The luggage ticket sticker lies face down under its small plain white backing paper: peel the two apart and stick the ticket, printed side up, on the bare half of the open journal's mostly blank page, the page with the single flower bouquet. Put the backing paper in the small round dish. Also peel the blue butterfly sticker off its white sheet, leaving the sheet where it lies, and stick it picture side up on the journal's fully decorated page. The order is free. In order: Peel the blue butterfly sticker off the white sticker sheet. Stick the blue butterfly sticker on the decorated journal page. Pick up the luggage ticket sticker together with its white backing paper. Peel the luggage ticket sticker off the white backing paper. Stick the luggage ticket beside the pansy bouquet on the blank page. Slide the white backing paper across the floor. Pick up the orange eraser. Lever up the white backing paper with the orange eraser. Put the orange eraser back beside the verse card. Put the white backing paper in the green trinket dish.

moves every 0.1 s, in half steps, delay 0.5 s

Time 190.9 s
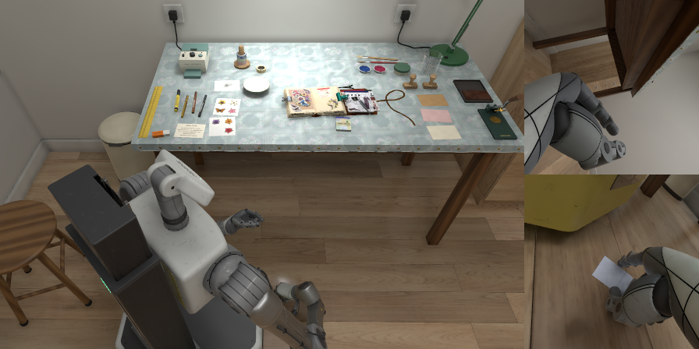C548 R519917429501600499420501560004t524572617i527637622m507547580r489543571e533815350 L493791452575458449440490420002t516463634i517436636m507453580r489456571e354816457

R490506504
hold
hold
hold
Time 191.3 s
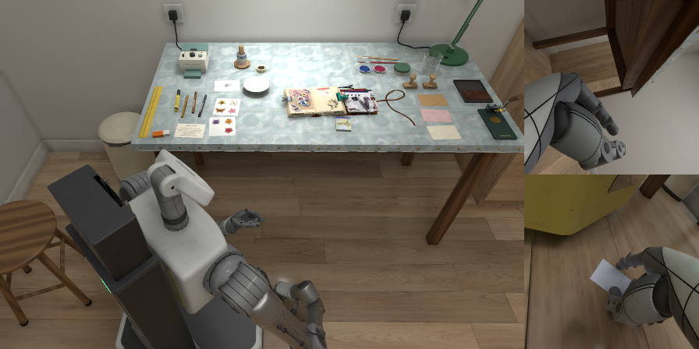C548 R517916430501600499420501560001t524572617i527633625m507547580r489543571e533815351 L493791452575458449440490420002t516463634i517436636m507453580r489456571e354816457

R497506500
R499502499
R500498497
R503494497
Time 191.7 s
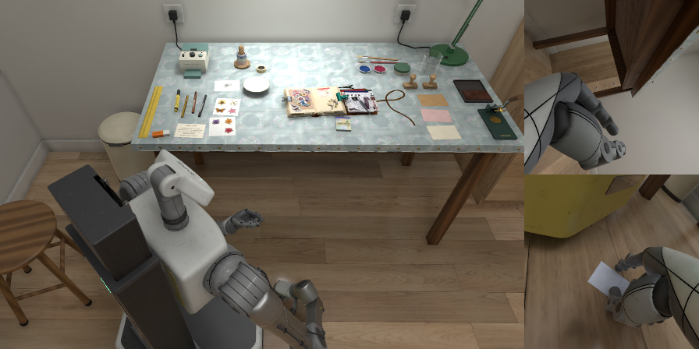C548 R517916430500600499420500560000t524572617i527629627m507547580r489543571e533815351 L493791452575458449440490420002t516463634i517436636m507453580r489456571e354816457

R506492494
R508490494
R507492496
R506496497
hold
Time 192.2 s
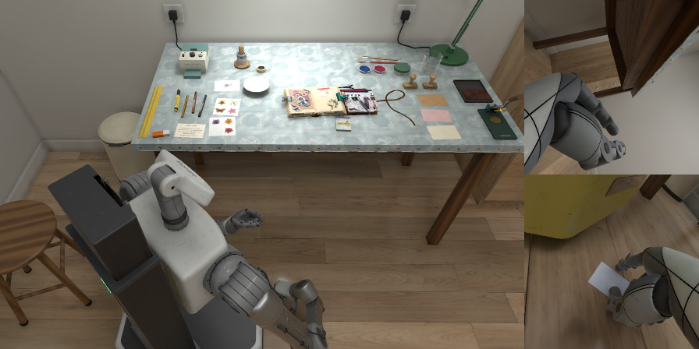C548 R517915430501600499420502560000t524572617i527630626m507547580r489543571e533815350 L493791452575458449440490420002t516463634i517436636m507453580r489456571e353816457

hold
hold
R500502500
R500506500
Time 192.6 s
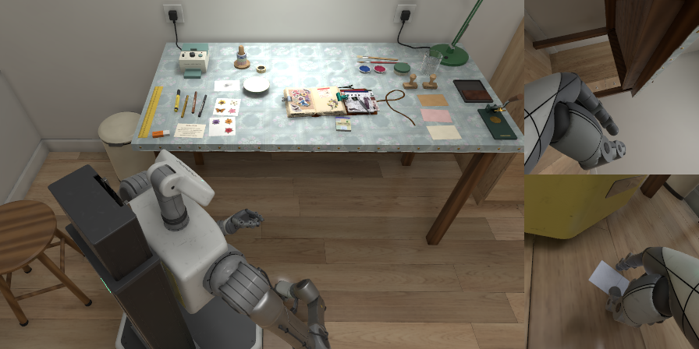C548 R518914429503600498420503560001t524572617i527631626m507547580r489543571e535814349 L493791452575458449440490420002t516463634i517436636m507453580r489456571e353816457

R501506499
R501506499
R503506497
R503508497
R504508496i500497502
R504508496i500495503
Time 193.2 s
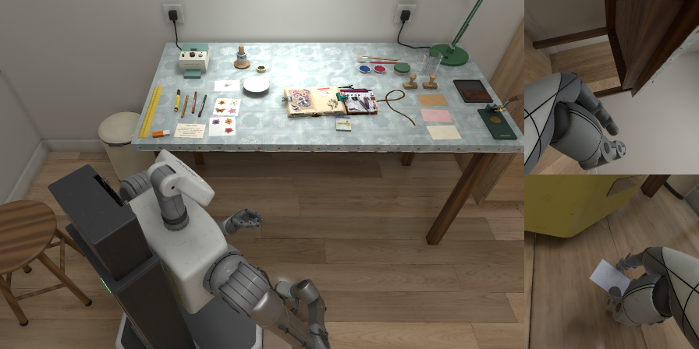C548 R518914429503600498420503560001t524572617i527631626m507547580r489543571e535814349 L493791452575458449440490420002t516463634i517436636m507453580r489456571e354816457

hold
hold
Ri499493504
hold
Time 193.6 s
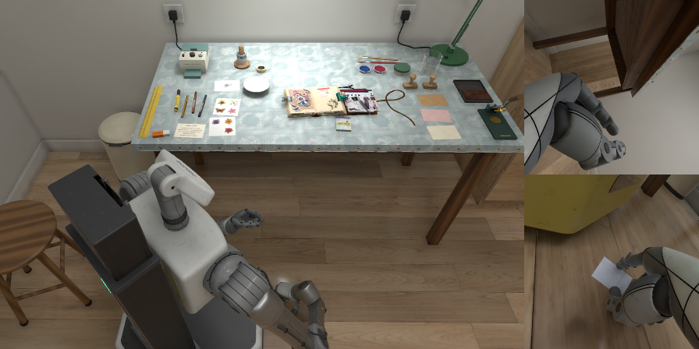C548 R519916428502600498420503560002t524572617i527634624m507547580r489543571e534814350 L493791452575458449440490420002t516463634i517436636m507453580r489456571e353816457

hold
hold
hold
hold
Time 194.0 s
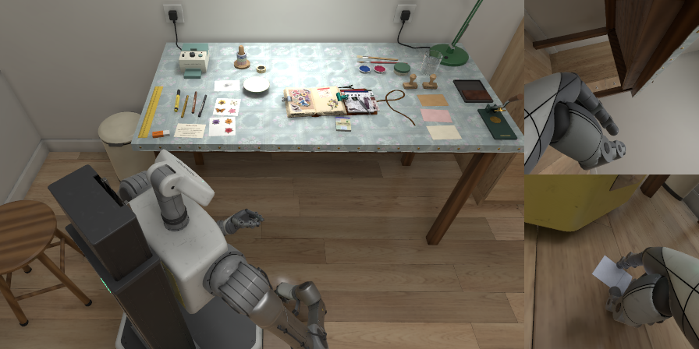C548 R519916428501600499420501560002t524572617i527634624m507547580r489543571e534815350 L493791452575458449440490420002t516463634i517436636m507453580r489456571e353816457

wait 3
R503506494497500494500
R504506493496500493500
R506504491493500493500
R507504493493500493500
R508504491494500492500
R508504491494500492500
R508504491494500492500
R508504491494500492500
